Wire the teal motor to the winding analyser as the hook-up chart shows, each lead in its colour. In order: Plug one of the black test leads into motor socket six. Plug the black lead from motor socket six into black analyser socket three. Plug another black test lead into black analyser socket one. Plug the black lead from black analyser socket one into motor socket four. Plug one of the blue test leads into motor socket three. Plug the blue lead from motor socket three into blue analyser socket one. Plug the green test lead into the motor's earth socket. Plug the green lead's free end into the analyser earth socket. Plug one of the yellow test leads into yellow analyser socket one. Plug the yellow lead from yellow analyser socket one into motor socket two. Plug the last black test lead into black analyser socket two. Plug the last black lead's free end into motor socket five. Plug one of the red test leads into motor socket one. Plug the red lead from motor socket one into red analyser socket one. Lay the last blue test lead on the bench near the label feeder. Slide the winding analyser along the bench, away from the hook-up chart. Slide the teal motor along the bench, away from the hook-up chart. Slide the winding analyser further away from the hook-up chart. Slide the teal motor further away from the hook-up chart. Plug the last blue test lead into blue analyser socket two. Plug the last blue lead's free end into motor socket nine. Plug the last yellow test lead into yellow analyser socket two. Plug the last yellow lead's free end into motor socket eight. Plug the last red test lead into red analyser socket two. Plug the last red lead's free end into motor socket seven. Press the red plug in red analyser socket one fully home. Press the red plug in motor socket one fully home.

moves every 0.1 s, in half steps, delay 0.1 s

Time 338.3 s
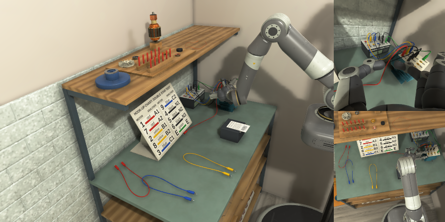C530 R569680616474536590589472536021t500477658i530623659m500521660r470625657e613564529

R463550469476456462500
R471548472479452462500
R480546478479450462500
R482542481479448462500
R482538484482448462500
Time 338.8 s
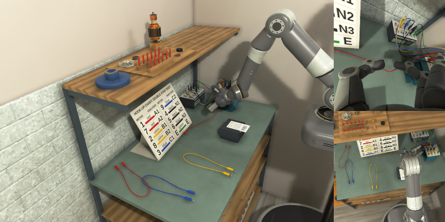C530 R560694608458564565550456575021t500477658i530622659m500521660r470625657e619561534

R482536487483448464500
R482534492482448465500
R479530498480448467500
R474528502482450468500
R472526504483454472500
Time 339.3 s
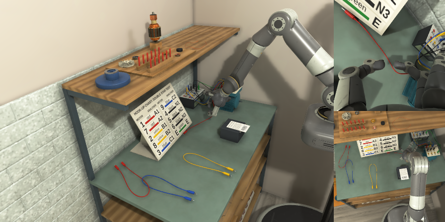C530 R554704604459585533493462592021t500477658i530622659m500521660r470625657e625564547

R466524507480456475500
R466524510480460478500
R463526513480464481500
R460530510478470485500
R464532508476476489500
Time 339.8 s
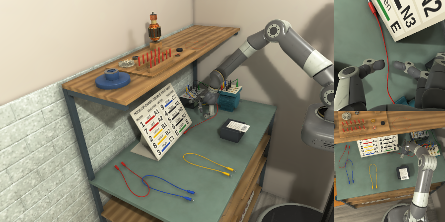C530 R544712605472596503454484587021t500477658i530622659m500521660r470625657e627581564

R474534505480486494500
R484532501487496495500
R493520498
R497506500499500501500
hold
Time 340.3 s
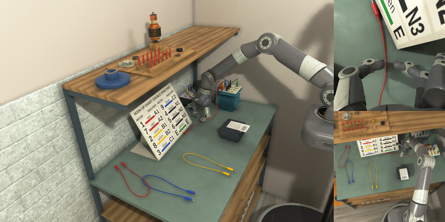C530 R540718606476597490448495585021t500477658i530622659m500521660r470625657e624593570

hold
R498516491500512500500
R495530483500522500500
R495534483500520500500
R496528490501514501500
